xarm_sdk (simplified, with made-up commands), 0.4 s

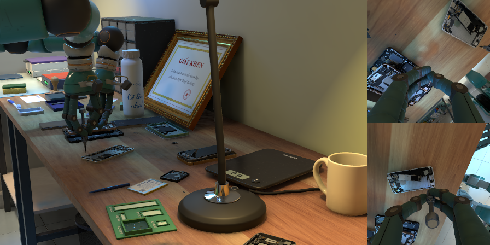R 484 -68 75, 0 0 -100, -95 -31 0, 4, tips 0 -11 145, 12 10 146, -12 11 146. L 552 70 52, -28 -13 -95, -70 -65 30, 0, tips 0 5 145, 12 -3 147, -12 -5 146. Base. Camera 172 -1256 391, 43 87 -25, 90 -45 -2
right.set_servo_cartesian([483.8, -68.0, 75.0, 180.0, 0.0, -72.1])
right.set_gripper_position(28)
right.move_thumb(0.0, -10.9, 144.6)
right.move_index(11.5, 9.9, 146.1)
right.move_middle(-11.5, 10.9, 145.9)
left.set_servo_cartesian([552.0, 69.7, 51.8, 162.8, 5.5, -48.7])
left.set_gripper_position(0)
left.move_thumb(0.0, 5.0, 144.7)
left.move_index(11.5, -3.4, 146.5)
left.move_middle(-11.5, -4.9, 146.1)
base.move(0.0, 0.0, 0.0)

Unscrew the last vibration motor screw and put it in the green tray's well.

right.set_servo_cartesian([483.6, -70.8, 75.3, 180.0, 0.0, -119.8])
right.set_gripper_position(0)
right.move_thumb(0.0, 9.8, 133.8)
right.move_index(11.5, -4.2, 140.0)
right.move_middle(-11.5, -8.0, 137.0)
left.set_servo_cartesian([552.0, 69.6, 52.0, 162.8, 5.5, -48.7])
left.move_thumb(0.0, 2.8, 144.2)
left.move_index(11.5, -1.3, 145.9)
left.move_middle(-11.5, -3.8, 145.5)
base.move(0.2, 0.0, 0.0)
